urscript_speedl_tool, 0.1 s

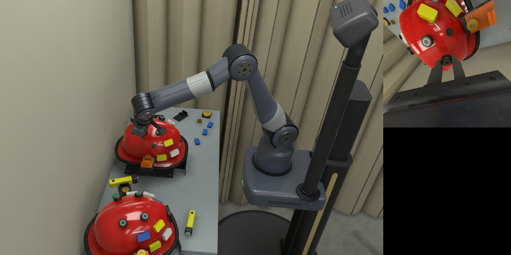R -138 894 1127, -8 86 50, -34 45 -83, 25. Base. Camera 1125, 3 61 79, 100 -5 0

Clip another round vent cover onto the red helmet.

speedl(in_tool([-0.060, -0.015, 0.014, 0.06, 0.01, -0.04]), a=5)
rq_move(255)
set_base([0.000, 0.000, 0.00])
